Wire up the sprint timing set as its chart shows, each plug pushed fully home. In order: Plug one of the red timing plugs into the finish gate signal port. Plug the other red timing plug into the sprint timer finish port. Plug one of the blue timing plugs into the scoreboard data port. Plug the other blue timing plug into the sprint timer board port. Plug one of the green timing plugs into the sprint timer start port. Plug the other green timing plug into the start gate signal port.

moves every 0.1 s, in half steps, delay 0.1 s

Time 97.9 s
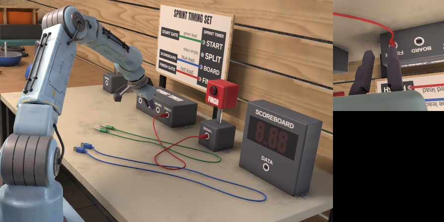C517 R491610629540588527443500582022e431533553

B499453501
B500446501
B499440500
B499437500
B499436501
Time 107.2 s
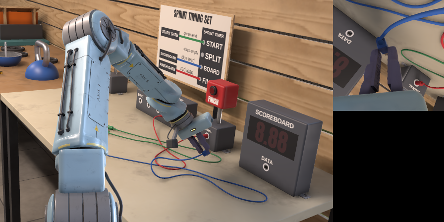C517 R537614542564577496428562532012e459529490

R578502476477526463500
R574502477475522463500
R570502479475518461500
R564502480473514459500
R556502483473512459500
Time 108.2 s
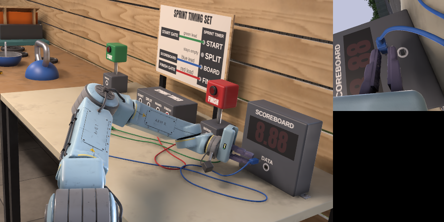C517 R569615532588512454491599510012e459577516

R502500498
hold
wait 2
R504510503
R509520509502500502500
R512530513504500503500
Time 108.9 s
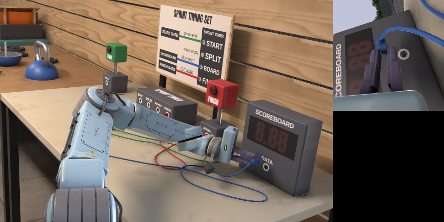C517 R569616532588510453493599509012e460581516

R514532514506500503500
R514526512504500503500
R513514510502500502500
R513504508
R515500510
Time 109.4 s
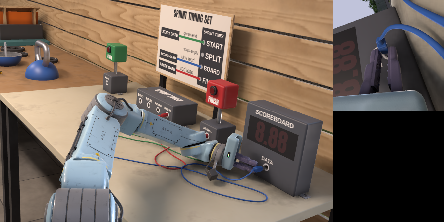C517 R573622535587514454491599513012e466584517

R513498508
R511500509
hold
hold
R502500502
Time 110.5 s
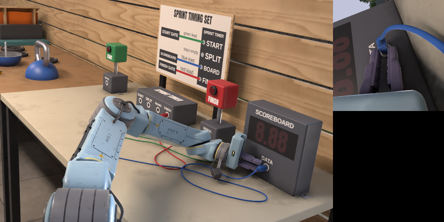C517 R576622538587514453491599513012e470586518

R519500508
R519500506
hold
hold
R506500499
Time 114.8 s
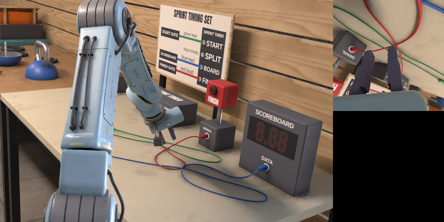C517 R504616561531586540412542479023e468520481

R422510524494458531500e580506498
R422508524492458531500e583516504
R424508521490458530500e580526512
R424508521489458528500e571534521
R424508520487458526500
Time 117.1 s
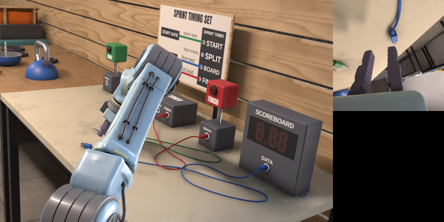C517 R453619574451587500466480408023e497547500

R486506498
R471510495500502500500
R457518493500504498500
R453522492500506498500
R463526493
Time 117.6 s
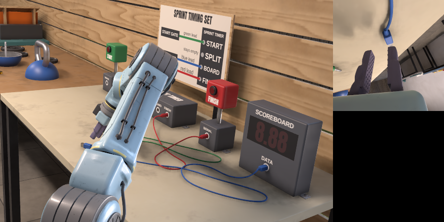C517 R447622573452588501464481409023e495546500

R483524494
R496516497
hold
hold
hold
R502504502500500502500
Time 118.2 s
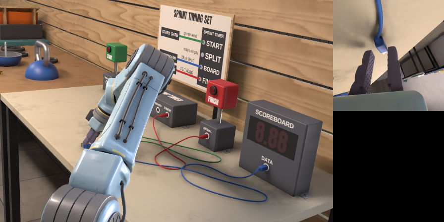C517 R443626571452588501462480409023e493547501

R502508504498502502477
R502508504
hold
hold
hold
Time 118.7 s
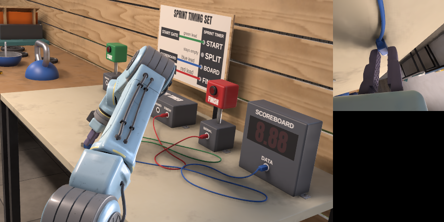C517 R443628572451587501462479410012e493548502

hold
hold
hold
R500488500
R500470500
R498450500
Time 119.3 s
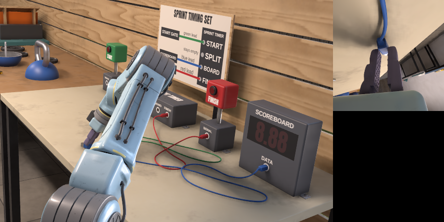C517 R443627572451587501462479410012e493548502

R498438500
R500444500
R500462500
R500480500
hold
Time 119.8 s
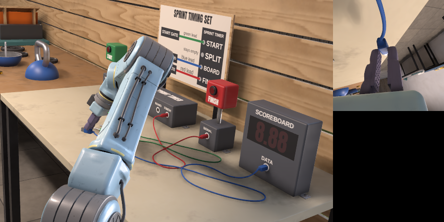C517 R443614572451587501462480410011e492542498

hold
hold
B500502500
B500508500
B501516500
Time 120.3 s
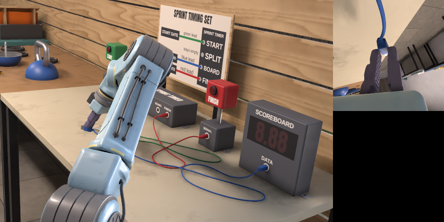C517 R443612572451587501462479410011e492542498

B501525500
B500532500
B500539501
B501546501
B501552500
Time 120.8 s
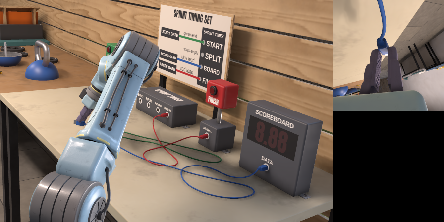C517 R433612586451587501462479410011e483542510

B501558500
B502562501
B501564501
B501566500
B502567500
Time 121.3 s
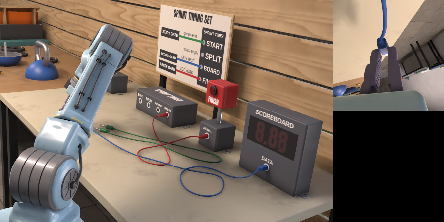C517 R416613610451587501462479410011e465542536

B501568500
B501568501
B502565501
B501563501
B501559500
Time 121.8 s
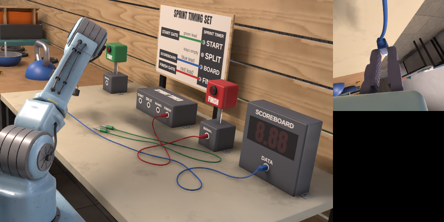C517 R393613643451587500462479410011e444542567

B502554500
B501548500
B500542501
B501535501
B501528500
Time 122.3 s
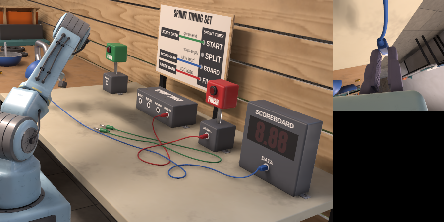C517 R378613664451587500463479410011e427542590

B500520500
B500512500
hold
hold
B500500500
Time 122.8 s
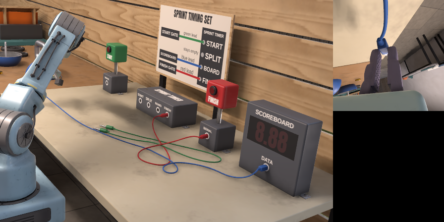C517 R373613672451587500463479410011e422542598

hold
hold
hold
R510500499502506498500
R520500500503514496500
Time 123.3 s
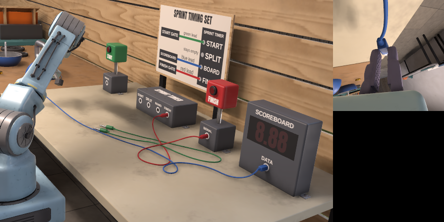C517 R373613672451587501462480410011e422542598

R538500497507524491500
R552502496508532485500
R564502494508538481500
R568502494508542481500
R569500491505544479500
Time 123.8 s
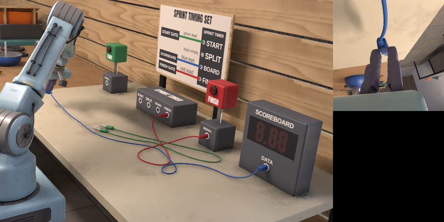C517 R386613671465592518437491423011e422533591

R571500491505544477500
R571500491503544477500
R573502491499542478500
R573502489497542478500
R573502489497542476500
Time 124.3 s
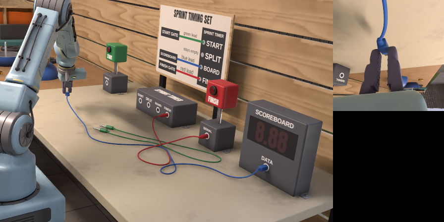C517 R404613669491595529413506452011e414524583

R575500487495544476500
R575500487493544477500
R575500485489542479500
R575502485487544479500
R577502484485544480500
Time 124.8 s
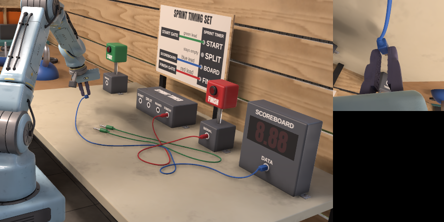C517 R424614665521595522403523489011e405523584

R574502483484542482500
R576500482482542482500
R576500480482542482500
R580502480481540480500
R586502477481536476500
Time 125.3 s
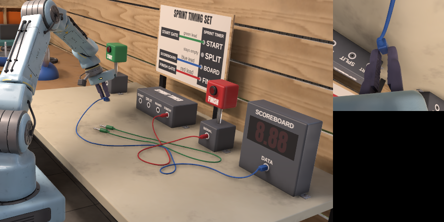C517 R447614660542590492413542525011e402531592

R584504478480530470500
R582504480479524464500
R576504480479516458500
R568504481478510456500
R559502485478504456500
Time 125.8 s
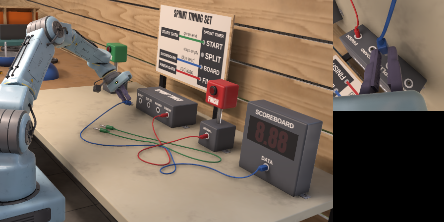C517 R469615654563569465439572532011e403546604

R553502487480500456500
R547500488480498454500
R541500489480498454500
R539500489481500458500
R533500492483500464500
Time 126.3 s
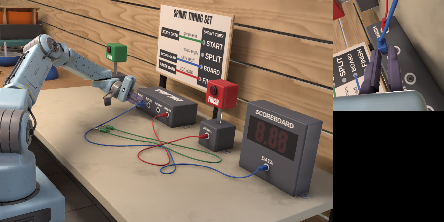C517 R483615650584530456475595517011e398563612

R525502493487500473500
R515502494492502481500
R508500497
hold
hold
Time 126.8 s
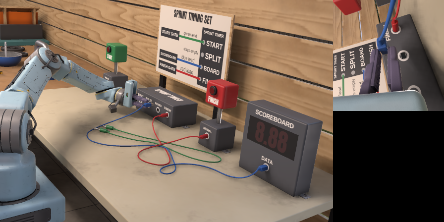C517 R488615649588511453493599509011e397575615

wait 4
R502500498
hold
hold
hold
R502510504498500498500
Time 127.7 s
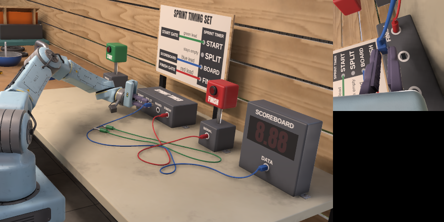C517 R488615649588511453493599509011e397575615

R505520509496500499500
R510530515496498499500
R512530515496498499500
R514524514
R514512512
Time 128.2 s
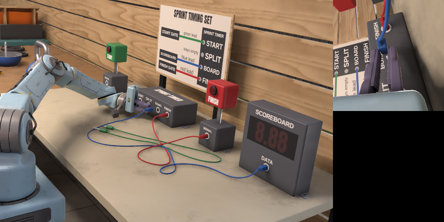C517 R490621652588508453494600506011e400582617

R513504508
R513500510
R513500510
R513500508
hold
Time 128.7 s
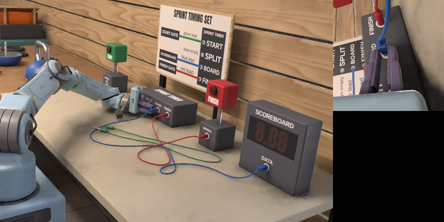C517 R493622654588508453494600506011e404586618

hold
hold
hold
R509500505
R513502508
R515502508
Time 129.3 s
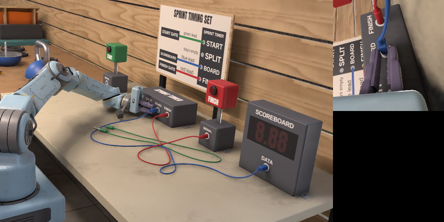C517 R494622655588508453494600506011e406587618

R515502506
R517500506
R519500504
hold
hold
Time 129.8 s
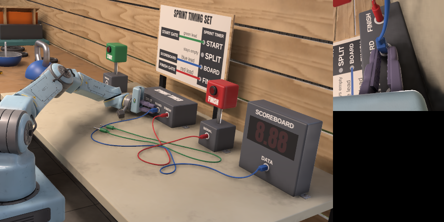C517 R495622656587508452494600506012e408589618

hold
R510500499
R505500495500498500510
R505502495500498500507
R502500498
hold
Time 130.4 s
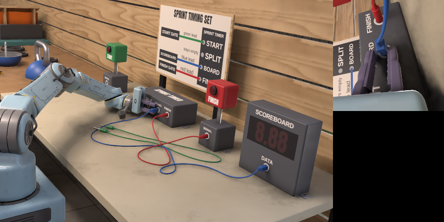C517 R496622655588508453495600506021e407588618

R498500500
R493502493502500502500
R486502484504500503500
R481500476509500505500
R481500474511500505500
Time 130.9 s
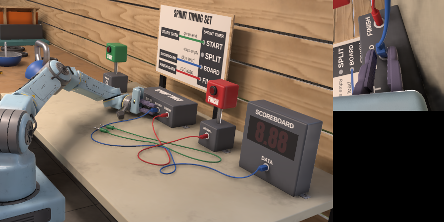C517 R494623653588510453493599508019e405585617

R485496480508500503500
R493494489504500501500
hold
hold
R500498500500502500481
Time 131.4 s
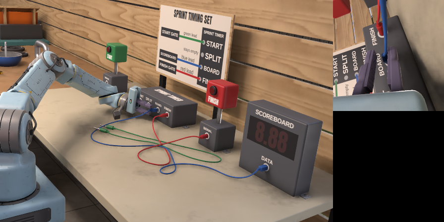C517 R491622649588515454491599513019e400578616

hold
hold
hold
hold
hold
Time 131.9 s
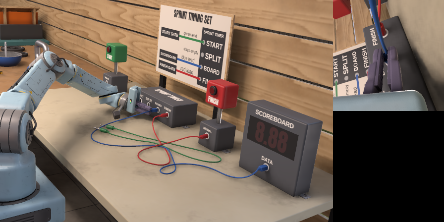C517 R491622649587515454491599514006e401578616

R500502500
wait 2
R504502503
R509502507
R515502510
R518500512
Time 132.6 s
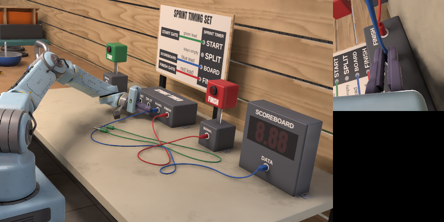C517 R491622650587514453491599514006e401579616

R515500508
hold
hold
R506500503
R500500500
R500500498
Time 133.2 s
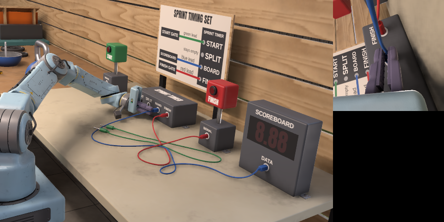C517 R492622650587515453491599514006e402580617

hold
hold
R498500498500500502520
hold
R498500500500500500500
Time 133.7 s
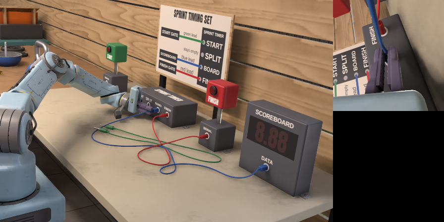C517 R492622650588515454491599514006e402579616

hold
hold
hold
hold
R495500507502500502500
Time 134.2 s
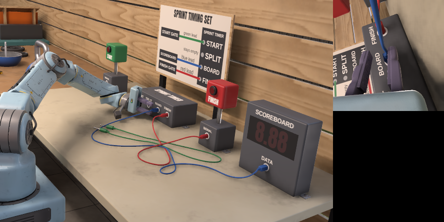C517 R492622650588515454490599514026e402579616

R491502511504500503500
R493500509
hold
R500500500
hold
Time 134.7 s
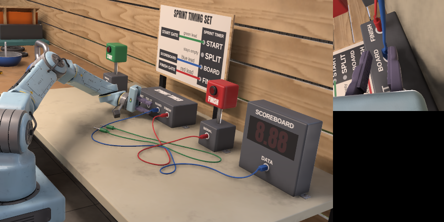C517 R491622652587517454489598516026e402579616

R498500500
R491498507
R481492512
R470474506
R465454494502500500500
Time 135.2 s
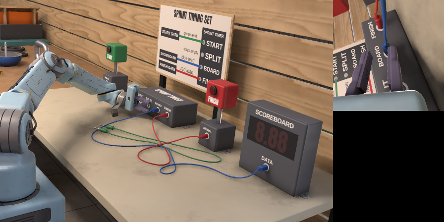C517 R488621653587517455489598515026e401579616

R458438485506496503500
R455436479509488511500
R465458480516480518500
R482488484521474526500
R492508487522470530500
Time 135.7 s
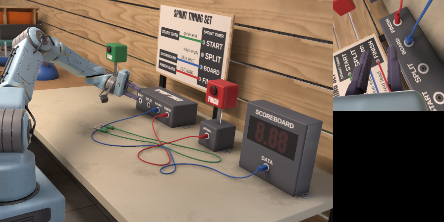C517 R478608649589530467477595523026e390558609

R492510485522468532500
R492514485520468534500
R492514485518468534500
R492512485516466534500
R490512485514466534500
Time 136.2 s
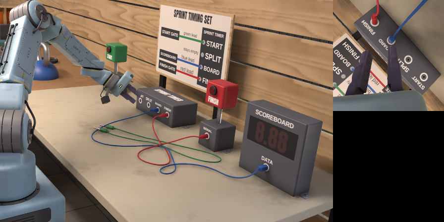C517 R476611645581559501443577527026e393534595

R490512483510466535500
R490512483508464533500
R490510481508464531500
R488510481506466530500e574462443
R490508485503470524500e574472447
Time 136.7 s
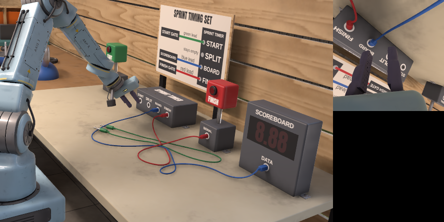C517 R473614640554579530416554510026e408519579

R494506487500474520500e573482453
R494506487498478518500
R494506487500478516500
R494506487500478516500
R492508485498476516500e577502452
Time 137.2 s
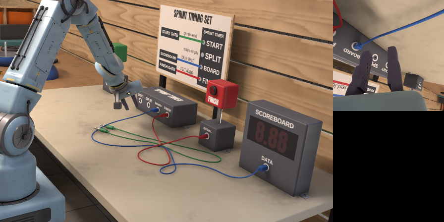C517 R471615637532586540408539489026e427514566

R494508485498476516500e571506455
R492508485496474517500e573512455
R492508481496470519500e579516452
R491508479496466519500e579522452
R489510475494462519500e579528452
